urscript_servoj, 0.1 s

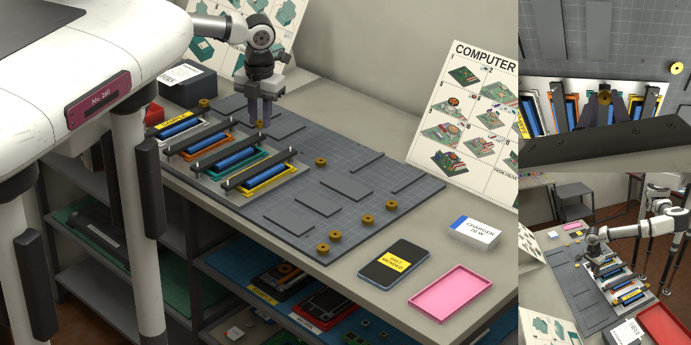R joints -48 104 100 101 78 77 -50, 753 -13 940, 0 0 -100, -1 -100 0, 24. Torso joints 672. Base. Camera -774 -891 1929, 73 42 -54, 49 -87 -2
servoj([-0.8352, 1.8164, 1.7515, 1.7622, 1.3647, 1.3522, -0.8734])
rq_move(199)
set_torso([0.672])
set_base([0.000, 0.000, 0.0000])

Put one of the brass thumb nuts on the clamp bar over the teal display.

servoj([-0.8350, 1.8085, 1.7565, 1.7612, 1.3645, 1.3489, -0.8751])
rq_move(214)
